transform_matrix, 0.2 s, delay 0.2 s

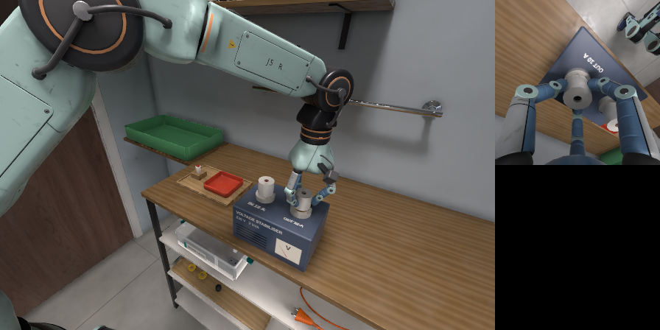R 369 -442 160, 0 1 -100, 9 100 1, 35, tips 0 -26 146, 22 13 146, -22 13 146. Base. Camera -73 -426 486, 83 23 -50, 28 -96 2
matrix: -0.996 0.094 0.001 0.369 0.094 0.996 0.007 -0.442 0.000 0.007 -1.000 0.160; gripper: 0.035; thumb: 0.000 -0.026 0.146; index: 0.022 0.013 0.146; middle: -0.022 0.013 0.146
base: 0.000 0.000 0.000

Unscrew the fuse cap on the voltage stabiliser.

matrix: -0.906 -0.423 -0.002 0.369 -0.423 0.906 0.007 -0.442 -0.001 0.007 -1.000 0.161; gripper: 0.021; thumb: 0.000 -0.022 0.145; index: 0.017 0.010 0.144; middle: -0.017 0.010 0.144
